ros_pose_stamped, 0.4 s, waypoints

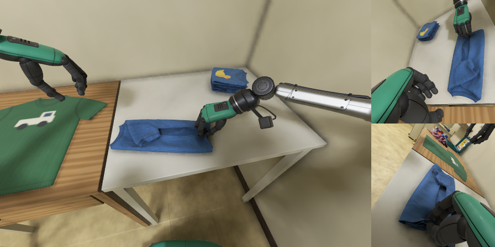R 486 -69 20, -1 17 -98, 2 98 17, 0, tips 16 44 122, 22 56 125, 4 52 123, -13 51 122, -28 52 109. L 489 297 191, 0 0 -100, -62 78 0, 29, tips 15 -25 124, 21 -69 126, 4 -69 126, -13 -70 121, -28 -71 110. Base. Head 0 34. Camera 186 0 405, 67 0 -74, 0 -100 0
right_pose: {position: {x: 0.4865, y: -0.0692, z: 0.0202}, orientation: {x: -0.009, y: -0.996, z: -0.087, w: 0.006}}
right_gripper: {position: 0.0000}
right_thumb: {thumb_x: 0.0159, thumb_y: 0.0440, thumb_z: 0.1219}
right_index: {index_x: 0.0216, index_y: 0.0563, index_z: 0.1255}
right_middle: {middle_x: 0.0038, middle_y: 0.0524, middle_z: 0.1233}
right_ring: {ring_x: -0.0126, ring_y: 0.0506, ring_z: 0.1220}
right_little: {little_x: -0.0276, little_y: 0.0520, little_z: 0.1092}
left_pose: {position: {x: 0.4885, y: 0.2973, z: 0.1909}, orientation: {x: 0.330, y: -0.944, z: 0.002, w: 0.003}}
left_gripper: {position: 0.0292}
left_thumb: {thumb_x: 0.0146, thumb_y: -0.0249, thumb_z: 0.1241}
left_index: {index_x: 0.0209, index_y: -0.0691, index_z: 0.1256}
left_middle: {middle_x: 0.0039, middle_y: -0.0692, middle_z: 0.1255}
left_ring: {ring_x: -0.0126, ring_y: -0.0695, ring_z: 0.1215}
left_little: {little_x: -0.0280, little_y: -0.0715, little_z: 0.1095}
base: {forward: 0.0000, left: 0.0000, turn_left: 0.000}
head: {pan: -0.001, tilt: 0.601}

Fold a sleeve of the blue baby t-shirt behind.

right_pose: {position: {x: 0.4861, y: -0.0741, z: 0.0351}, orientation: {x: -0.009, y: -0.995, z: -0.103, w: 0.007}}
right_thumb: {thumb_x: 0.0171, thumb_y: 0.0583, thumb_z: 0.1159}
right_index: {index_x: 0.0203, index_y: 0.0430, index_z: 0.1202}
right_middle: {middle_x: 0.0040, middle_y: 0.0505, middle_z: 0.1224}
right_ring: {ring_x: -0.0125, ring_y: 0.0503, ring_z: 0.1219}
right_little: {little_x: -0.0275, little_y: 0.0519, little_z: 0.1092}
left_pose: {position: {x: 0.4883, y: 0.2964, z: 0.1907}, orientation: {x: 0.331, y: -0.944, z: 0.001, w: 0.003}}
left_gripper: {position: 0.0290}
left_thumb: {thumb_x: 0.0148, thumb_y: -0.0247, thumb_z: 0.1242}
left_index: {index_x: 0.0209, index_y: -0.0692, index_z: 0.1256}
left_middle: {middle_x: 0.0039, middle_y: -0.0693, middle_z: 0.1255}
left_ring: {ring_x: -0.0126, ring_y: -0.0696, ring_z: 0.1214}
left_little: {little_x: -0.0280, little_y: -0.0717, little_z: 0.1095}
base: {forward: 0.0000, left: 0.0000, turn_left: -0.001}
